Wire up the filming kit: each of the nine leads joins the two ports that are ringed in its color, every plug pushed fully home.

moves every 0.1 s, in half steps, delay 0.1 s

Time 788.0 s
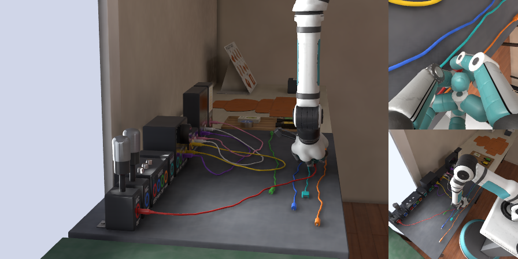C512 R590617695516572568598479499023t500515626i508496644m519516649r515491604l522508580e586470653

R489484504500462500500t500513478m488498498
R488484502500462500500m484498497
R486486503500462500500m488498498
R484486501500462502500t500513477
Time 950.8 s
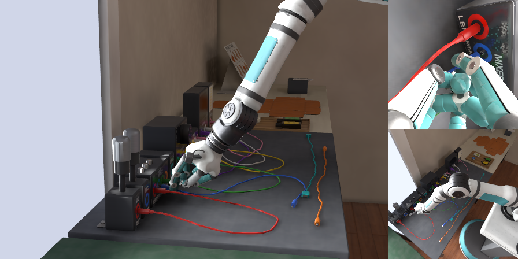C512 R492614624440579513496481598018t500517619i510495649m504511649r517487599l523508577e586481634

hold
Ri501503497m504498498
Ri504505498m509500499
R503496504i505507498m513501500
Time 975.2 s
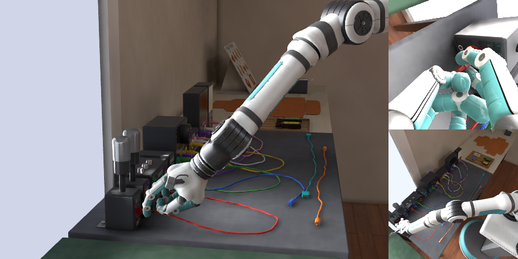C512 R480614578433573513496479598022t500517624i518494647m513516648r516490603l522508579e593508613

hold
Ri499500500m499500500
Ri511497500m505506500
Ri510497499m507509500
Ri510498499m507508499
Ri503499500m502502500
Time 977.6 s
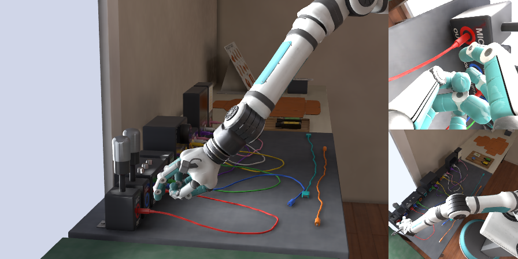C512 R487606581433573513496479598027t500517624i525492647m516522647r517489603l522508579e594491613

Rt500483508r492500512
Rt500482506r496501508
Rt500480508r498502508
Rr498502508
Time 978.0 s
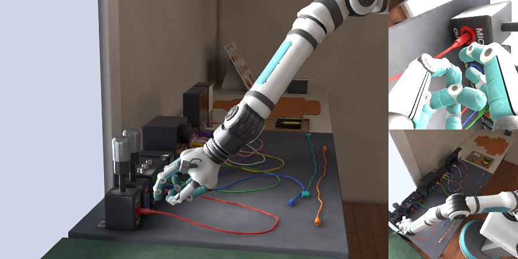C512 R487606581433573513496478598016t500492639i525492647m516522647r508489620l520507591e594491613

Rr499502507
Rt500497501r498503507
Rt500498501r498502505
hold
Rt500498502
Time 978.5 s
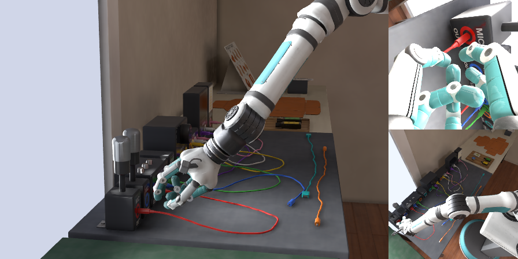C512 R487606581433573513496478598021t500480643i525492647m516522647r505493630l520507593e594491613

R505496503498498500500t500498502
R516496509498494500500t500498502
R528494519500488502500t500497502
R542494527500482502500
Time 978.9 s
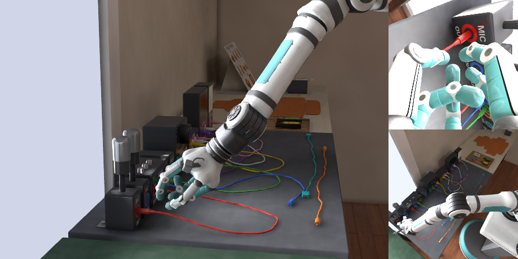C512 R490606582432573510491479597023t500477646i525492647m516522647r505493631l520507593e594487614

R553494533500478500500
R557496534500478500500
R555496534500478500500
R553496533500478500500
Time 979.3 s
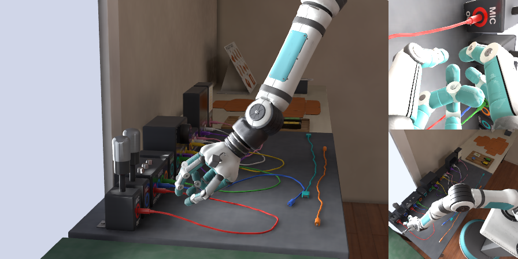C512 R500606588431573500477479595024t500476647i525492647m516522647r505493631l520507593e595478617

R555494534500476500500
R558496536500474500500
R560496538500474500500
R565496541500472500500
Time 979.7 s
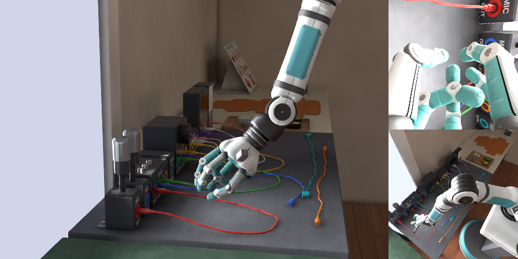C512 R514605596433573486458479588024t500476647i525492647m516522647r505493631l520507593e595467624

R574496545500468500500
R578498548500464500500
R580500548500462500500
R578502548500464500500
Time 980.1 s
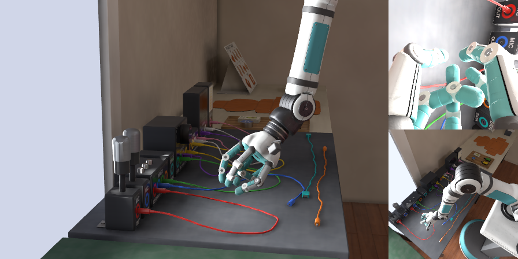C512 R530605606438573470438478575024t500476647i525492647m516522647r505493631l520507593e595461634

R578500548498464500500
R578502548498464500500
R576504549500464500500
R574504547500464502500
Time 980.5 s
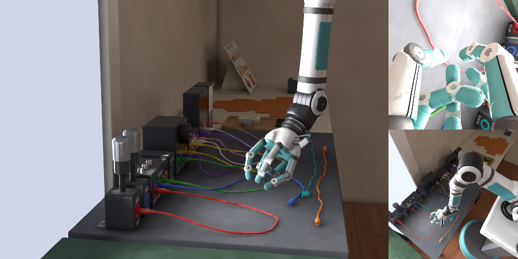C512 R545606614447572456422479559024t500476647i525492647m516522647r505493631l520507593e593459643

R576504547498464500500
R574504545500466500500
R567504542500468500500
R555504532500474500500
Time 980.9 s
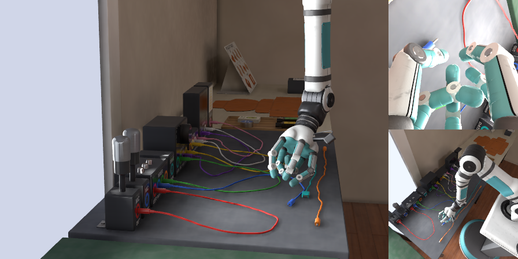C512 R561607624459572444410478537024t500476647i525492647m516522647r505493631l520507593e591460658

R539502523500482500500
R523502514500490500500
R509500506
hold
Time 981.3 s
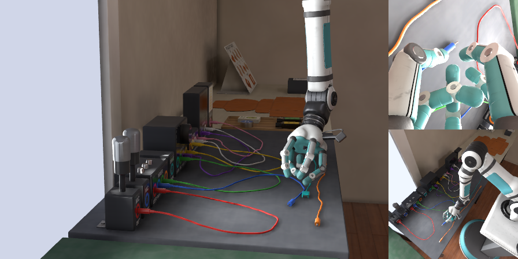C512 R569607628466572439406478526024t500476647i525492647m516522647r505493631l520507593e591461666

hold
Rt500504500r502498497
Rt500521496r506492487
Rt500529485r507490485
Rt500534472r506492486
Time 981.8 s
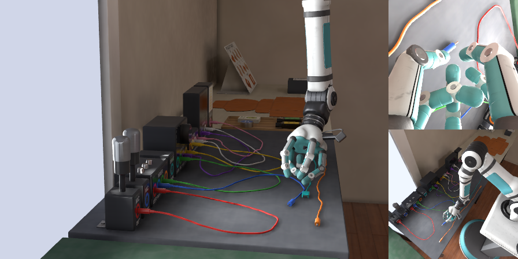C512 R568607628466572439406478526022t500482646i525492647m516522647r507490627l520507593e591460666

Rt500531467r503494487
Rt500525471r501495489
Rt500523473r499494489
Rt500521469r499493488
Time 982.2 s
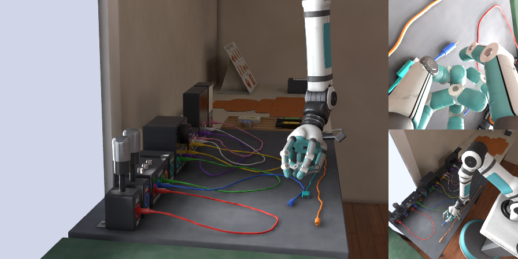C512 R568607628466572439406478526018t500507632i525492647m516522647r514489615l521507589e591460666

Rt500519471r499493487
Rt500518474r499493487
Rt500518474r499493486
Rr499493486
R502500500t500518473r499493486
R497514493498498500500t500518472r499492486
